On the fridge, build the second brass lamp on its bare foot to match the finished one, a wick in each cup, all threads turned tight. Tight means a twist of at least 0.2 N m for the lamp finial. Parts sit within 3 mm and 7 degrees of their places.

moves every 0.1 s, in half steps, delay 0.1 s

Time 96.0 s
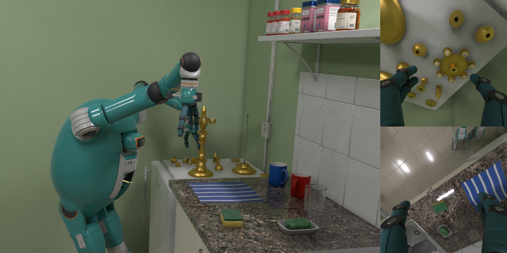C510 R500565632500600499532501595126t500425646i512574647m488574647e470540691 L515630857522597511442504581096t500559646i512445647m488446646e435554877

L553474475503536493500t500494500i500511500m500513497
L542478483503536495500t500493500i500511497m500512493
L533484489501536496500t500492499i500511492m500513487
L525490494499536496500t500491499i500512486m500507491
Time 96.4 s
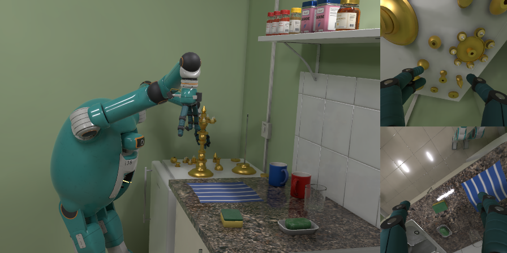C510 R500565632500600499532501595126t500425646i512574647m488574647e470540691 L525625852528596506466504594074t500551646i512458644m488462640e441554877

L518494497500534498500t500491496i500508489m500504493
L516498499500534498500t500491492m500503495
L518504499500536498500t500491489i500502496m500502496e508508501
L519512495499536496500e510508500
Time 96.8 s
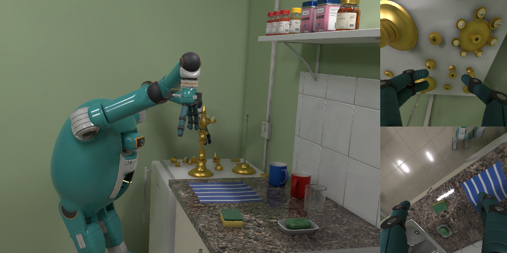C510 R500565632500600499532501595126t500425646i512574647m488574647e470540691 L529625852530595498493505600055t500539638i512467633m488468632e442554877

L521518491499536496500t500496494e514506500
L521522491499534494500t500497496
L524528488499534494500t500497499i500501500m500501500
L526534486499534494500t500497502i500504499m500504499
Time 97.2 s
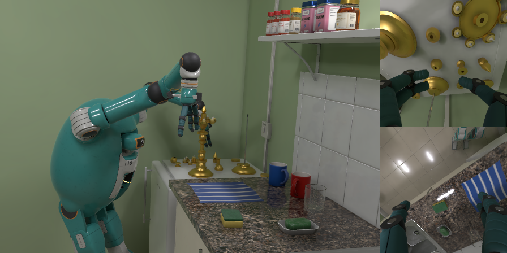C510 R500565632500600499532501595126t500425646i512574647m488574647e470540691 L534630849532594489520505598049t500534632i512468631m488468631e446555876

L527538481497536494500t500500501i500500499m500499500
L527542481497536492500t500500497i500499500m500499500
L529542481497534492500
L531542479497534492500
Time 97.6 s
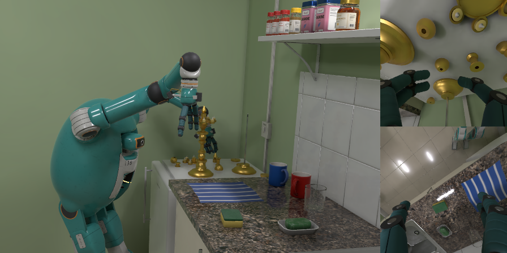C510 R500565632500600499532501595126t500425646i512574647m488574647e470540691 L540639845532592478545506589048t500533630i512468631m488468631e455556875

L531544479497534492500
L527542481495532495500
L522532486495526495500
L517522491497520496500
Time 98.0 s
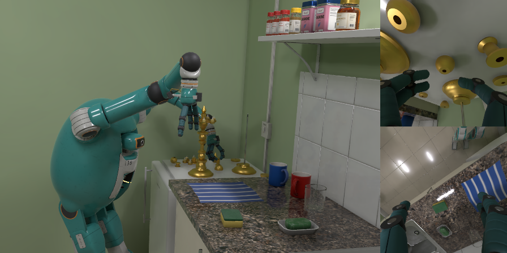C510 R500565632500600499532501595126t500425646i512574647m488574647e470540691 L546647840529590468565506576048t500534629i512468631m488468631e465557871

L507512495500510498500
L502504498
hold
hold
L500524500
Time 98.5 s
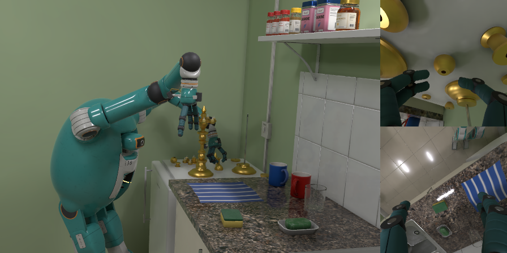C510 R500565632500600499532501595126t500425646i512574647m488574647e470540691 L547649840529590467568506573048t500534629i512468631m488468631e468557870

L500546500
L500544500
L500526500
L500512500
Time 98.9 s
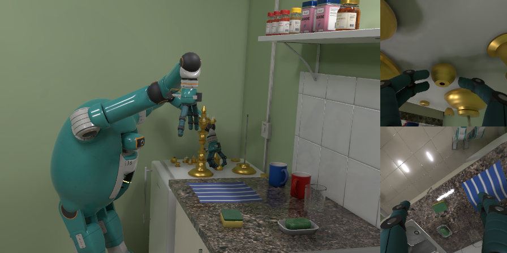C510 R500565632500600499532501595126t500425646i512574647m488574647e470540691 L547657840529590467568506573048t500534629i512468631m488468631e472559869

hold
hold
Lt500496500i500504500m500504500
Lt500495500i500505500m500505500
Lm500505500
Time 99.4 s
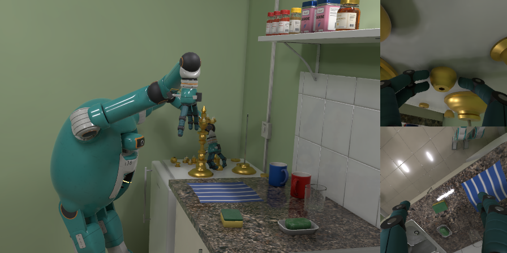C510 R500565632500600499532501595126t500425646i512574647m488574647e470540691 L547657840529590467568506573046t500532630i512469630m488469631e472559868

Lt500494500i500505500m500505500
Lt500499500i500499500m500505500
Lm500505500
Lt500496498i500504499m500503499
L500502502t500487495i500511497m500509496
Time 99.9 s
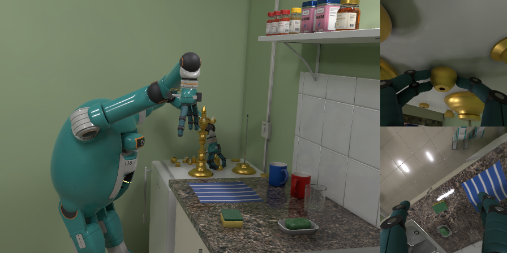C510 R500565632500600499532501595126t500425646i512574647m488574647e470541691 L547657840529590467568506573039t500529630i512471630m488473631e472559868

Lt500480491i500517494m500515493
Lt500479489i500517493m500518491
Lt500478489i500518493m500519491
L500498500
L500496500
L500496500
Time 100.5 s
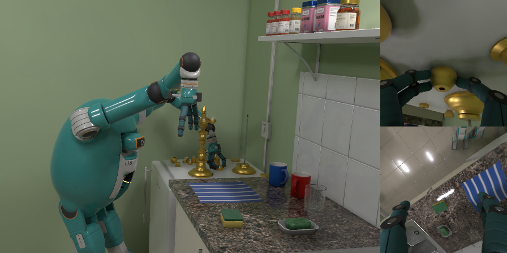C510 R500565632500600499532501595126t500425646i512574647m488574647e470541691 L547657840529590467568505573039t500529630i512472630m488474631e472559869

hold
hold
L504474499
L508448499500498500500
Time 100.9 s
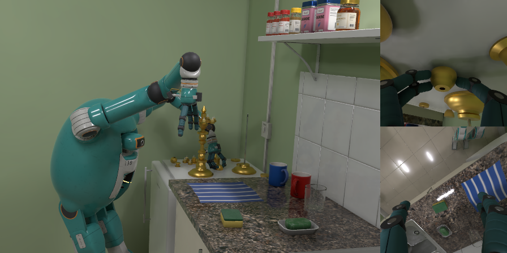C510 R500565632500600499532501595126t500425646i512574647m488574647e470540691 L547655840529590467568506573039t500529631i512472630m488474631e471559869

L516422497500494500500
L524408496500490500500
L532402495500488500500
L534404495500488500500
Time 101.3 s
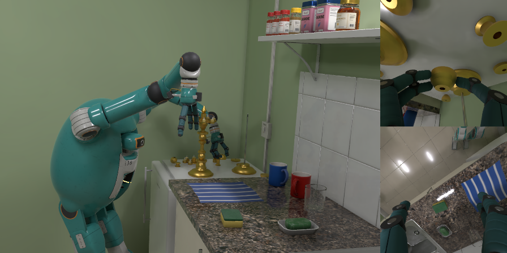C510 R500565632500600499532501595126t500425646i512574647m488574647e470540691 L552636839531590469563505577039t500529631i512472630m488474631e466556870

L534402495500488500500
L529402493500488500500
L525402494500488500500
L525402494500490500500
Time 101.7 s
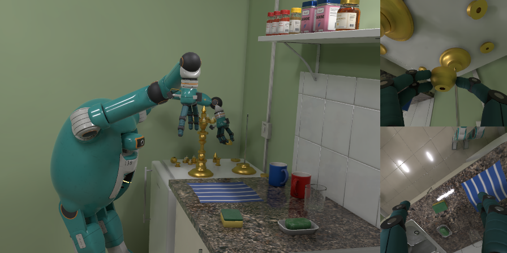C510 R500565632500600499532501595126t500425646i512574647m488574647e470540691 L559615838534590472555505583039t500529631i512472630m488474631e467554870

L523400494500492500500
L519400495500492500500e518480483
L517400493500492500500
L519398495500492500500
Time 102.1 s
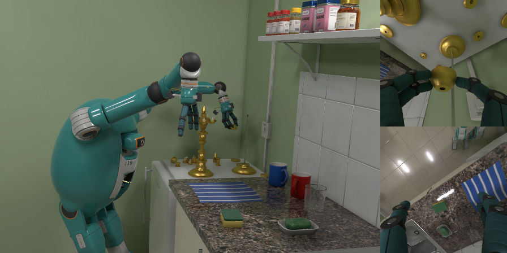C510 R500565632500600499532501595126t500425646i512574647m488574647e470540691 L564593836536589473550506586038t500529631i512472630m488474631e470550866

L521402495500492502500
L527402494500490500500
L545418491500484500500
L563436490500478500500
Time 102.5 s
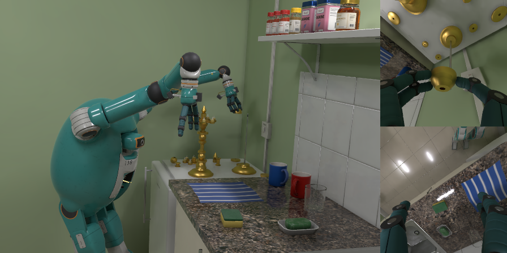C510 R500565632500600499532501595126t500425646i512574647m488574647e470540691 L571573835537590477542506591038t500529631i512472630m488474631e479545858

L563466490502478500500t500478486
L552492494502482498500e535484456
L530502497500488498500
hold
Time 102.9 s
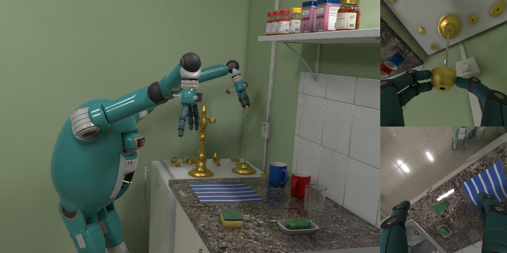C510 R500565632500600499532501595126t500425646i512574647m488574647e470541691 L582569834540590482530506595038t500528631i512472630m488474631e488541848

hold
L498500500
L500502500502500500500
L500512500504500497500
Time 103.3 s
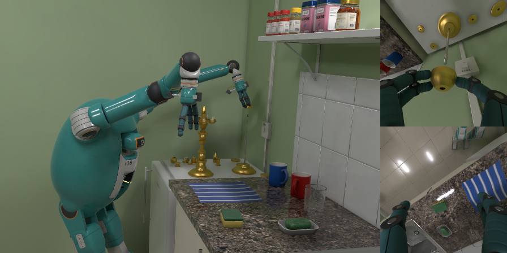C510 R500565632500600499532501595126t500425646i512574647m488574647e470540691 L582569834541590482529505595038t500528631i512472630m488474631e488541848

L500522500
L500528502502500498500
L500528502502500498500
L498526500502500498500
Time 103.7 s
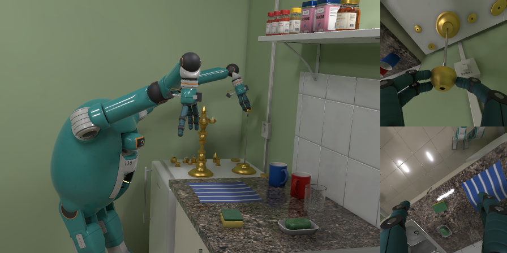C510 R500565632500600499532501595126t500425646i512574647m488574647e470540691 L582575834543589484529503596038t500528631i512472631m488474631e486543851

L498524500
L500526500
L500528500
L498536500
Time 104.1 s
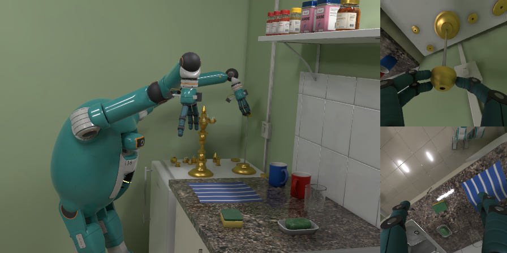C510 R500565632500600499532501595126t500425646i512574647m488574647e470540691 L582581834543589484530503595038t500528631i512472631m488474631e485545853

L498548500
L500560500
L500568500
L498572500
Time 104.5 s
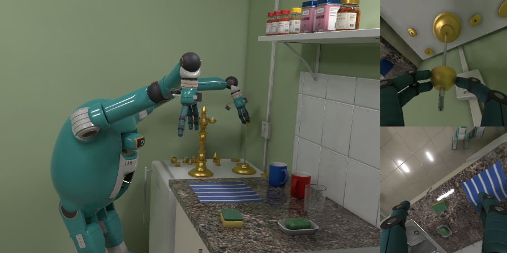C510 R500565632500600499532501595126t500425646i512574647m488574647e470540691 L582594834543589484530503596038t500528631i512472631m488474631e484549856

L498572500
L500572500
L500570500
L498570498e506510497
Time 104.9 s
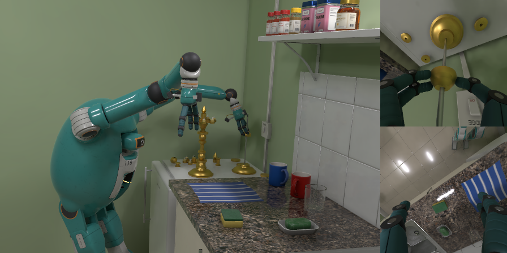C510 R500565632500600499532501595126t500425646i512574647m488574647e470540691 L582610834543589484530503595038t500528630i512472631m488474631e484553858

L498572498
L500570500
L498574500
L500572500
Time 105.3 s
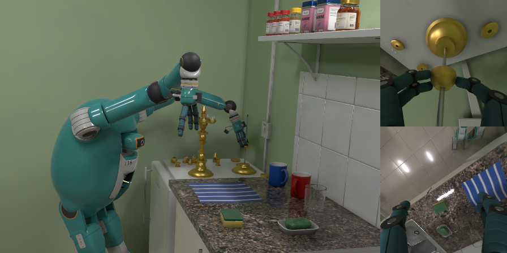C510 R500565632500600499532501595126t500425646i512574647m488574647e470540691 L582627834543589484530503595038t500528630i512472631m488474631e486556857

L500570500
L498564500
L498558500
L500540500
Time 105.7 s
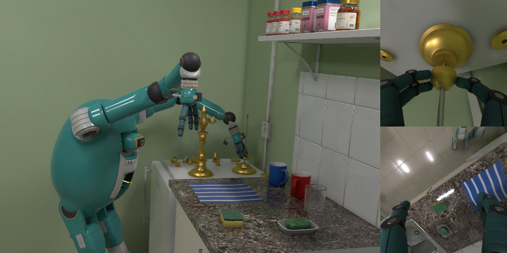C510 R500565632500600499532501595126t500425646i512574647m488574647e470540691 L582642834543589484530503595038t500528630i512472631m488474631e489561856

L500526500t500483491i500514495m500514494
L500512500t500494498i500505499m500505499
L498508500t500501500i500499500m500499500
Lt500502500i500498500m500498500
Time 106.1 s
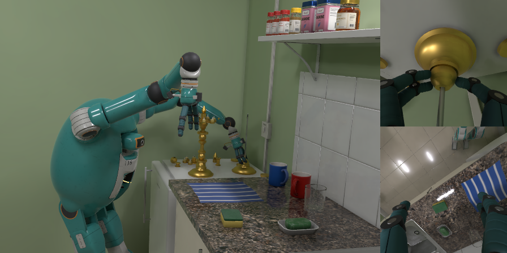C510 R500565632500600499532501595126t500425646i512574647m488574647e470540691 L582646834543589484530503595038t500529631i512471631m488474631e490562856

Lt500504500i500496500m500496500
Lt500505500i500495502m500495500
Lt500507502i500493506m500492503
Lt500504502i500497503m500494503
